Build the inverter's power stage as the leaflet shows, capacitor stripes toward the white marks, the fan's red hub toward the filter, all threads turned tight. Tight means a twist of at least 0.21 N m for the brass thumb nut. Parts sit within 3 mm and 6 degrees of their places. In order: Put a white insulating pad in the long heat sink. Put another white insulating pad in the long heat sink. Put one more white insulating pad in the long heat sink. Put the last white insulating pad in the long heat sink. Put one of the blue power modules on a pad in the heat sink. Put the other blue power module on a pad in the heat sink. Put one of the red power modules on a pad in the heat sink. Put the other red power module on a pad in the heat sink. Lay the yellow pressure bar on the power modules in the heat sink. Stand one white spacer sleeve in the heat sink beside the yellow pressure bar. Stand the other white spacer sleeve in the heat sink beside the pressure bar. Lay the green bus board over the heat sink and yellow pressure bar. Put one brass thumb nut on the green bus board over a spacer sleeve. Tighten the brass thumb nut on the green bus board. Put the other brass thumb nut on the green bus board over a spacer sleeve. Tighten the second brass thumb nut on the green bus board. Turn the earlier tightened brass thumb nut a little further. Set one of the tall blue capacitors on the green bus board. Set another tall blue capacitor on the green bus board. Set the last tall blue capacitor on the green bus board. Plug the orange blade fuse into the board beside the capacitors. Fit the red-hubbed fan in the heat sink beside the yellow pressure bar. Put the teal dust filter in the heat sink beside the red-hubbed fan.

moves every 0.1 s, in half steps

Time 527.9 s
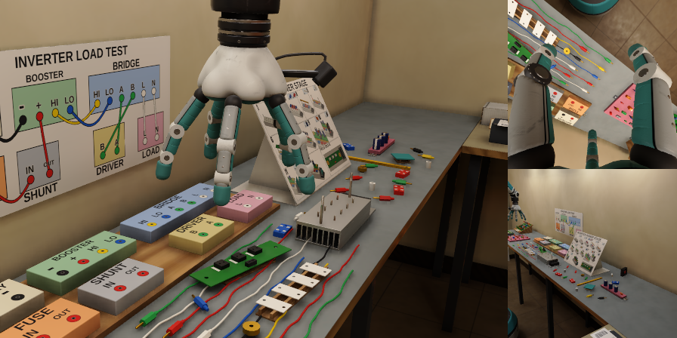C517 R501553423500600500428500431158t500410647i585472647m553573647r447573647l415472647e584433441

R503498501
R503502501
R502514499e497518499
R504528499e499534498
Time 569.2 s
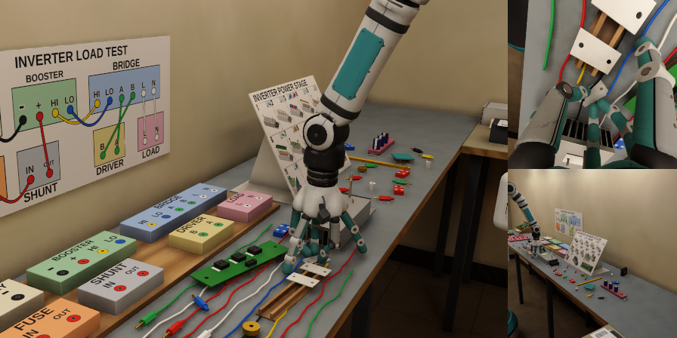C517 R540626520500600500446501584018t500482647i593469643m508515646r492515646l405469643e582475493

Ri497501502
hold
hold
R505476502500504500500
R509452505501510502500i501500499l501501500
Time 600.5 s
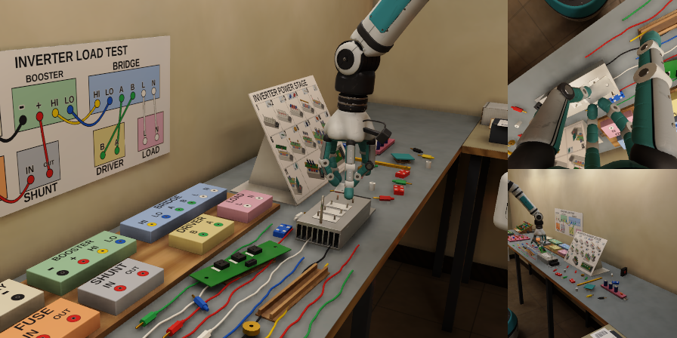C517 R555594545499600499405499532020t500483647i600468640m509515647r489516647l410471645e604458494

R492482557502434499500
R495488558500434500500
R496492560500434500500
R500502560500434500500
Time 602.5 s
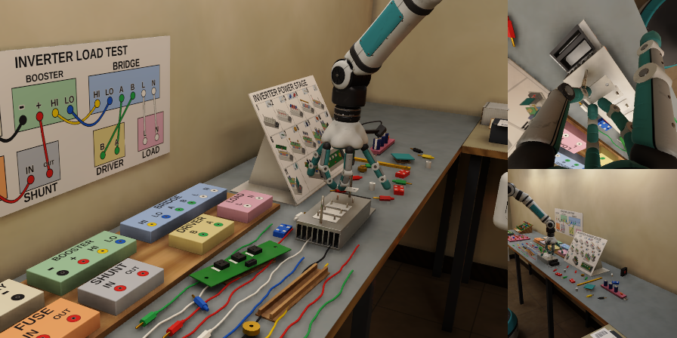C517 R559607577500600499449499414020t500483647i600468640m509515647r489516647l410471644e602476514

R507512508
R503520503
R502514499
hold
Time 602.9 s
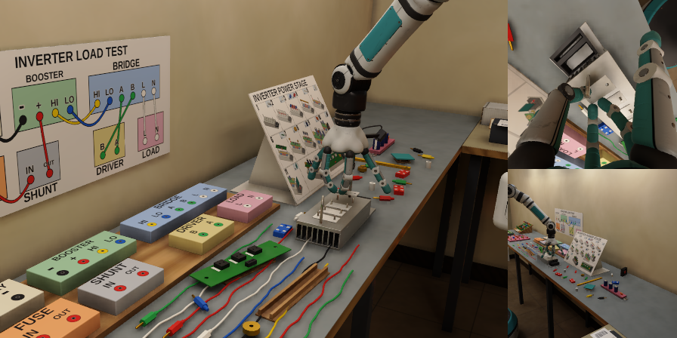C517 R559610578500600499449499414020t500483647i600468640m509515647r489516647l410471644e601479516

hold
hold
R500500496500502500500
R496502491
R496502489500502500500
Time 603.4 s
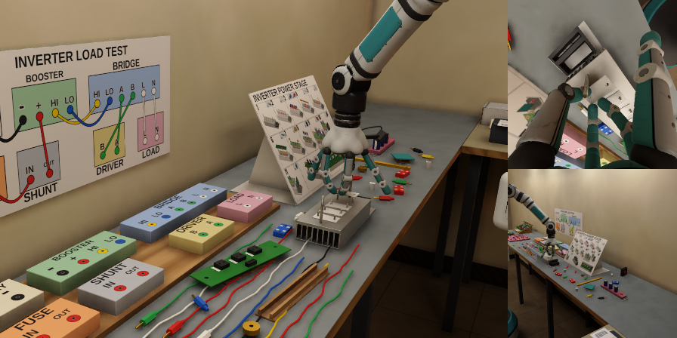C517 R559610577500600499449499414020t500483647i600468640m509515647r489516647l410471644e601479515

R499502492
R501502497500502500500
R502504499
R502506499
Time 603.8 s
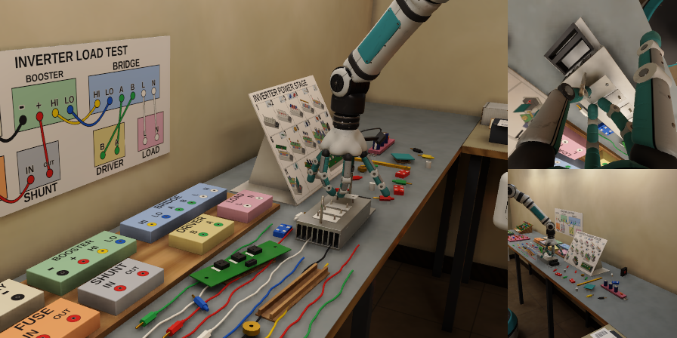C517 R559611577501600499447499415020t500483647i600468640m509515647r489516647l410471644e601479515

R502508499
R502508499
R502508499
R502508499
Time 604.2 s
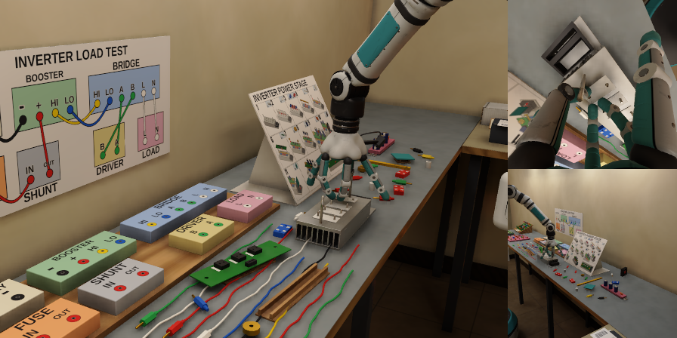C517 R559613577500600499447499415020t500483647i600468640m509515647r489516647l410471644e600480516

R502506499
hold
hold
Rm497494497l499500500
Rt500505497i504499497m499496498r502496498l494498497
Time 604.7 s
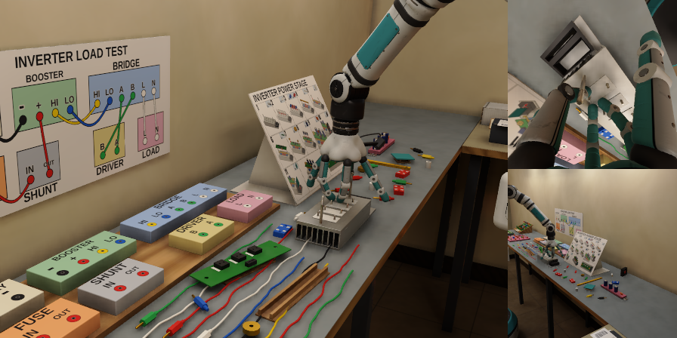C517 R559614577500600499447500415020t500483647i600468640m509515647r489516647l410471644e600481516

Rt500499499i509497493m502499499r500499499l487496492
Rt500495499i507497494m503502499r498501499l481494488
Rt500495500i506498495m504502500l486495490
Rt500495500i506498495r498502500l491497493
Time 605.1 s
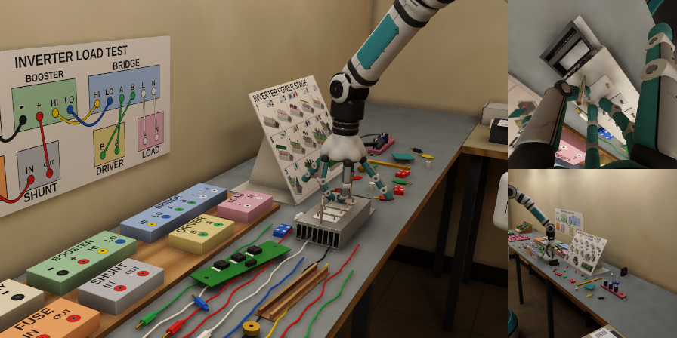C517 R559614577500600499447499415024t500480646i608465634m512516646r488516646l391465633e600481516

Rt500498500l496499496
Ri503499497m500501500l496499496
hold
Rt500501500
Rl498499498
R502494499
R502478499
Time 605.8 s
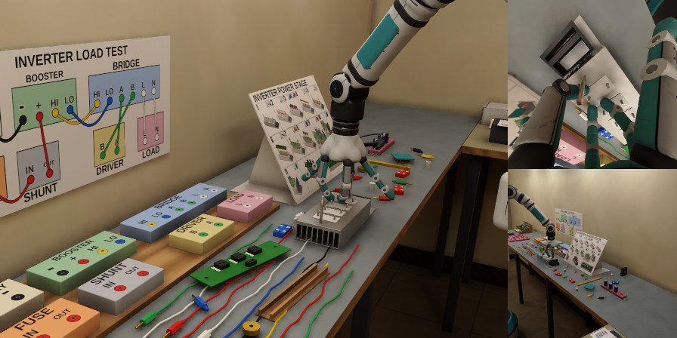C517 R559614577500600499447499415027t500479646i611464631m513518646r487518646l391465633e600481516

R502460499l496499496
R502442499
R502434499
R502438499
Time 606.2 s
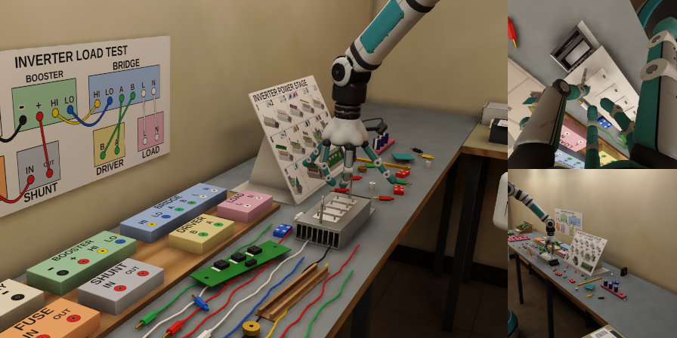C517 R559603577500600499447500415027t500479646i611464631m513518646r487518646l391465632e602474513

R502452499
R502472499
hold
hold
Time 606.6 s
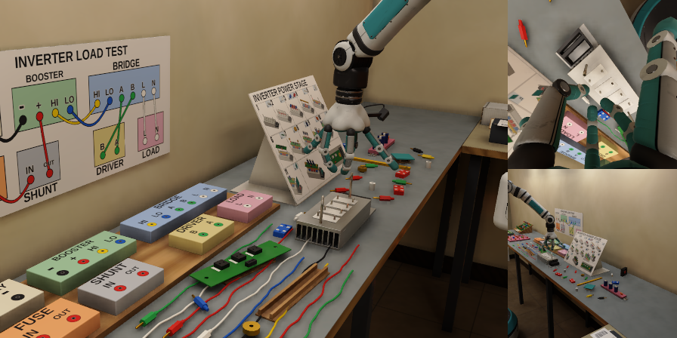C517 R559597577500600499447499415027t500479646i611464631m513518646r487518646l391465632e604471511

Rt500498500m502502500r499502500l498499498
Rt500497499
Rt500497499i495502504l505501504
Rt500497499r499501500
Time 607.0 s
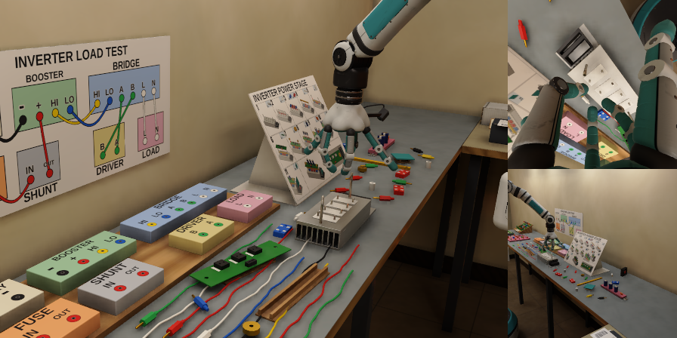C517 R559597577500600499447499415032t500476645i607465634m514520646r486519646l394465635e604471511

Rt500496500i495502504l505502504
Rt500495500i495502504l505502504
Rt500494501i495502504l505502504
Rt500494501i495501503l505502503
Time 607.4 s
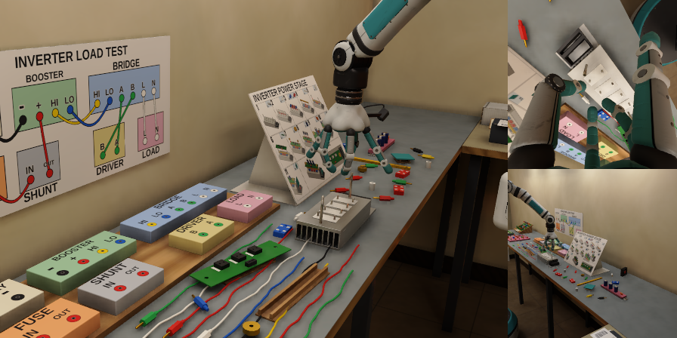C517 R559597577500600499447499415037t500469646i599468641m514520646r486520646l402468641e604471511

Rt500493501i495501503l505502503
Rt500494501i495502503l505502503
Rt500494500i495502503l506502503
Rt500494500i495502503l506502503
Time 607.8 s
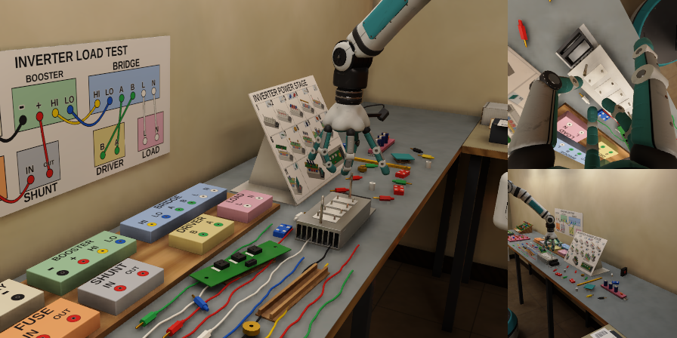C517 R559597577500600499447499415042t500462646i593470645m514520646r486520646l409471645e604471511

Rt500493500i494502503l506502503
Rt500484500i475508509l514504505
Ri475508509
Ri475508506l511503503
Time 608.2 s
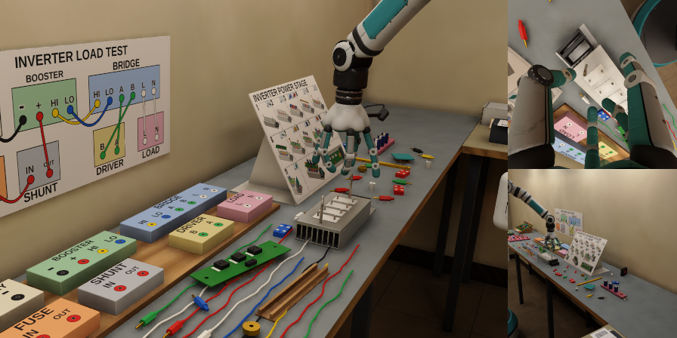C517 R559597577500600499447499415052t500446647i570477654m514520646r486520646l422475650e604471511

Ri474508503l510503502
Ri474508501l509503501
Ri474508499l508503500
Ri475508496l507503500
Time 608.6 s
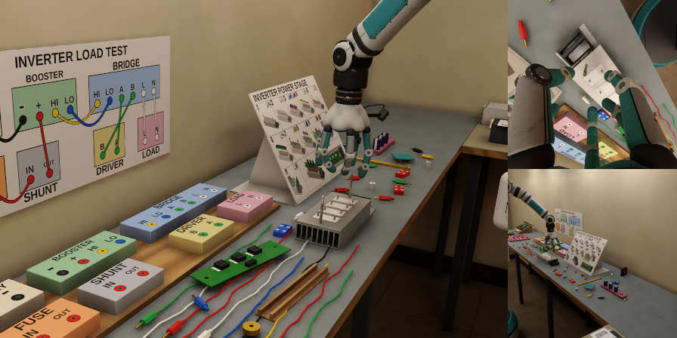C517 R559597577500600499447499415053t500445646i539487655m514520646r486520646l433478651e604471511

R502494499i475508494l508503499
R502476499i476508492l508502499
R501452497i477508490l508502499
R502426495i478507488l508502498
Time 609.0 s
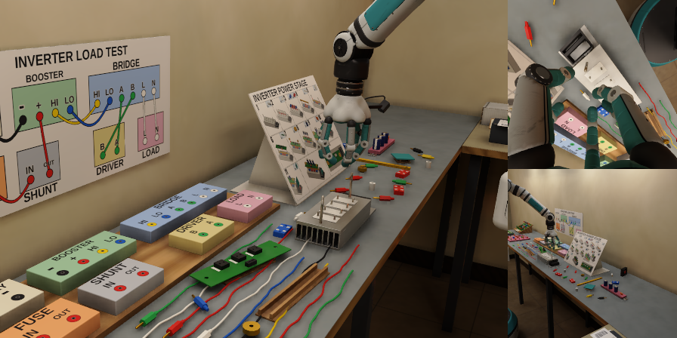C517 R559590576500600499447499415053t500445646i509497645m514520646r486520646l443481650e605469509

R504406494i480507486l507502498
R505394491i481506484l507502497
R506392487i483506483l505502498
R508392482i487504485
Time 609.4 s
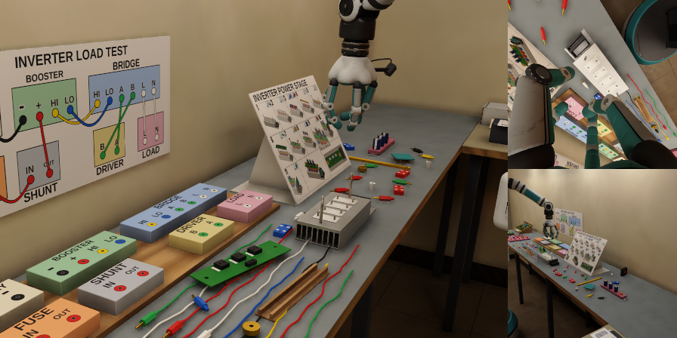C517 R559568574500600499447500415053t500445646i486505626m514520646r486520646l451484647e610459501

R508394477i492502487
R510394470i496501490
R512396465500498500500i498501491
R514400458i498501491
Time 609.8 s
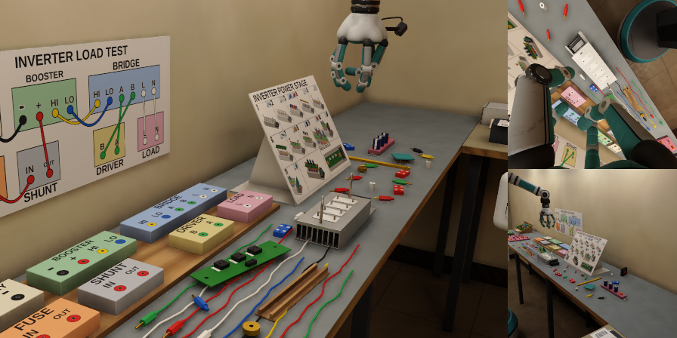C517 R561545568500600500448500415053t500445646i480507612m514520646r486520646l451484647e616450490

R514404449499498498500i499501491
R516408442i499500492
R517414433498498501500i500500492
R512424422498496501500i500500492
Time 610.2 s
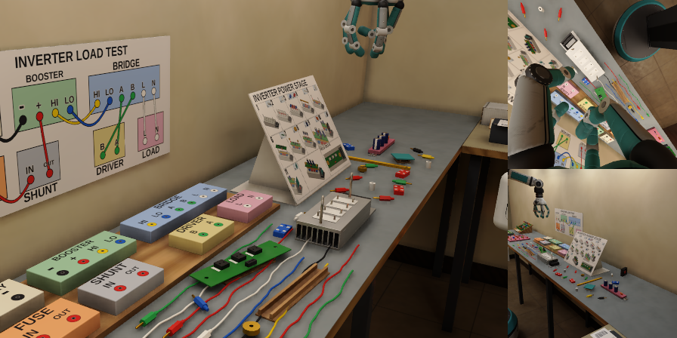C517 R564526554500600500449500414053t500445646i479507602m514520646r486520646l451484647e624443477

R506434416i501500492
R490452420i501500493
R472468429500498500500
R449490451
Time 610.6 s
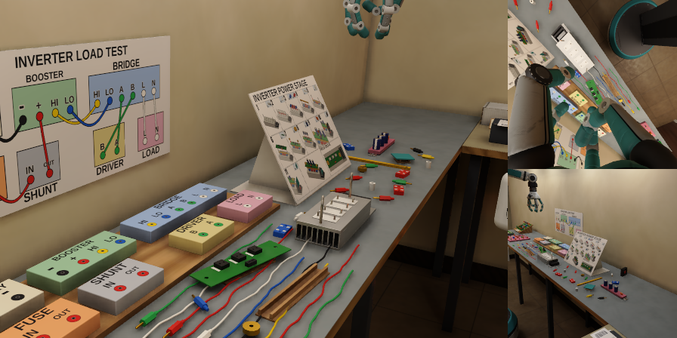C517 R562517539500600500451500413053t500445646i480507594m514520646r486520646l451484647e631440466

R430510476498498501500
R422538498498496501500
R422560514
R430576519500498500500
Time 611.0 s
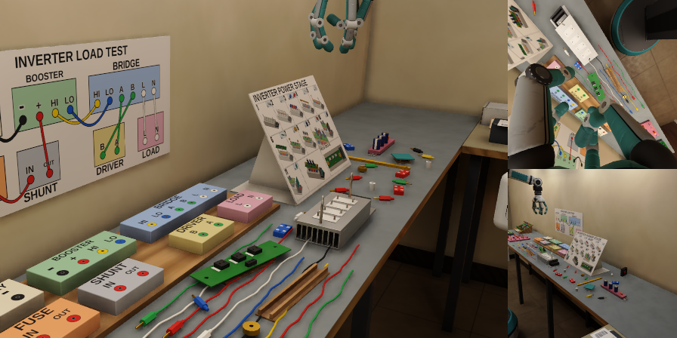C517 R543526538501600500452500412053t500445646i480507594m514520646r486520646l451484647e621443472

R441586519500498500500
R453592518501496502500
R462596519
R468598517501498502500
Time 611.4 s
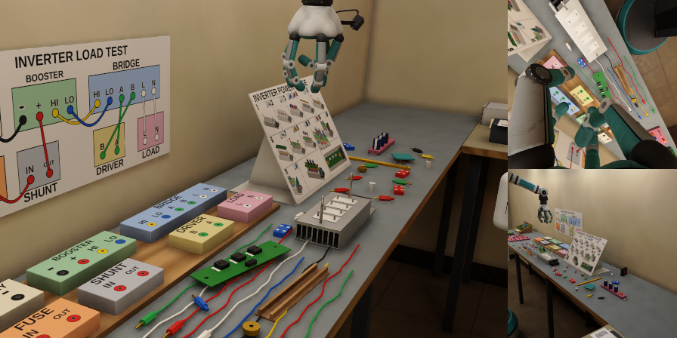C517 R533547542501600500454500411053t500445646i480507594m514520646r486520646l451484647e609449481

R474600515501496502500
R477602513
R481604512501498502500
R485604510501498502500
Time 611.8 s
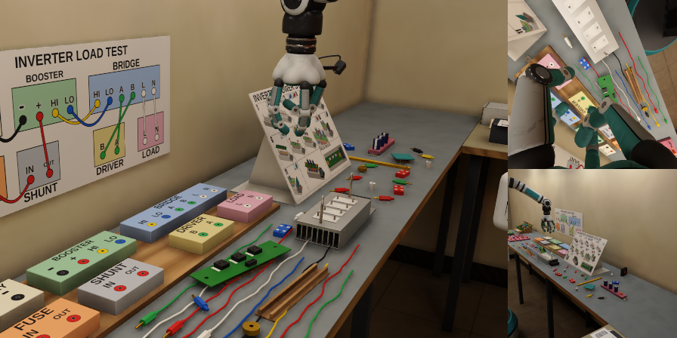C517 R527570544501600500456500410053t500445646i480507594m514520646r486520646l451484647e599458488

R487604510501498502500
R488604507501498502500
R491606506501498502500
R496606506501498502500
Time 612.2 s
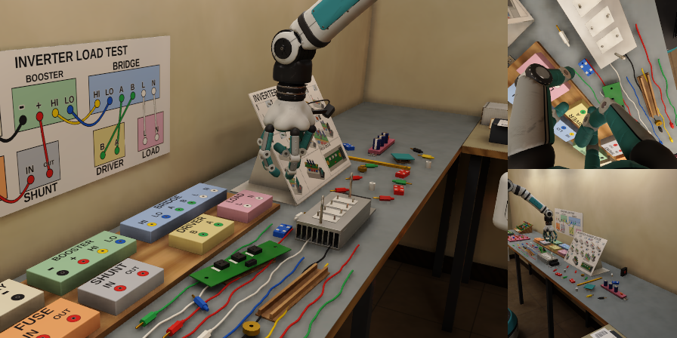C517 R524593546501600499458500409053t500445646i480507594m514520646r486520646l451484647e590469495

R496604506501498502500
R497598503
R499590503503498501500
R501570502
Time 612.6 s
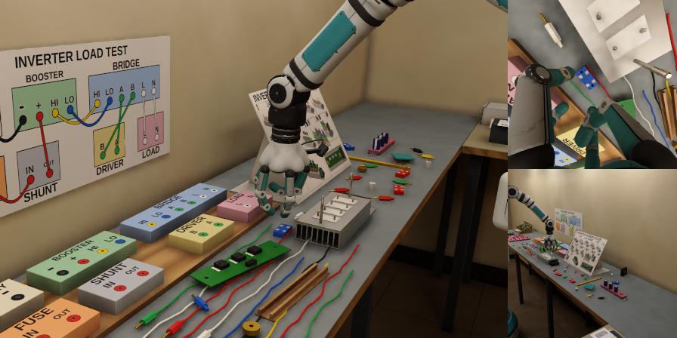C517 R523614547500600500459500409053t500445646i480507594m514520646r486520646l452484647e583481500

R503548501
R503522501
R503506501
hold
hold
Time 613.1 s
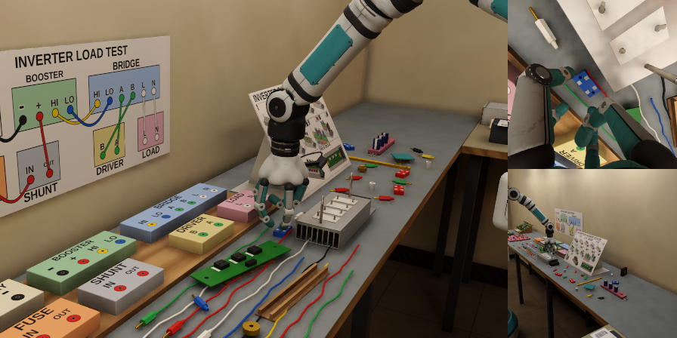C517 R523619547500600501459501409053t500445646i480507594m514520646r486520646l452484647e581485502

R502512499
R501526497498500501500
R501528497
R504522499
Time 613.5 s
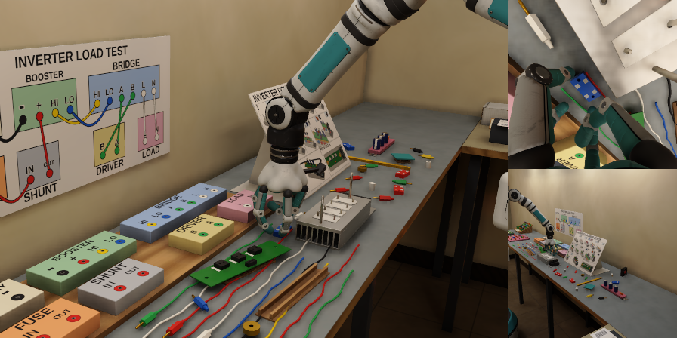C517 R523623547500600500459500409053t500445646i480507594m514520646r486520646l452484647e580488503

hold
R503502501
R503498501
hold
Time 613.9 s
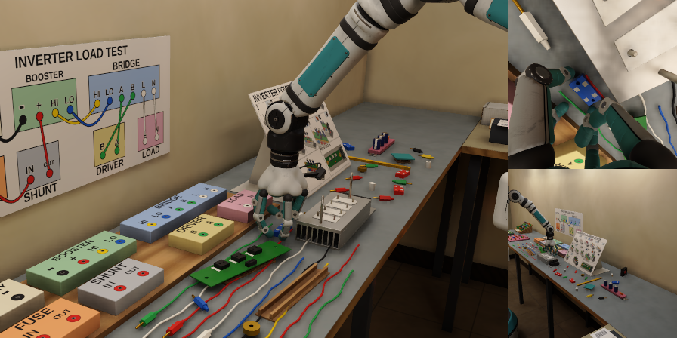C517 R523626547500600500459500409053t500445646i480507594m514520646r486520646l452484647e579489503

Rt500508500m498498500r502498500
hold
Rt500508500m498498500r502498500
Rt500505500m498498500r502497500
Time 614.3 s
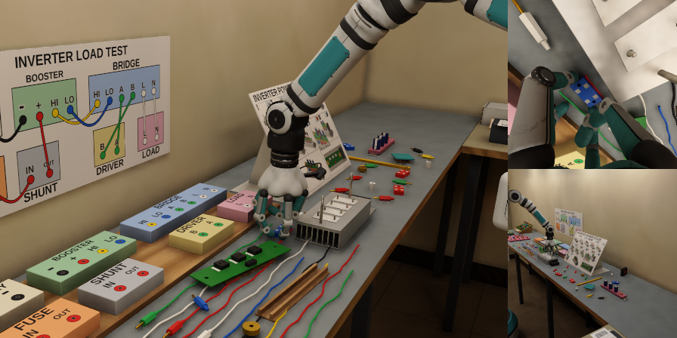C517 R523626547500600500459500409045t500452647i480507594m513518646r487518646l452484647e579489503

Rt500503500m498497500
Rt500503500r501497500
R502498499t500505499m499497500
Rt500507499m499497500r501497500
Rt500508498
Rt500509498m500496500r501497500
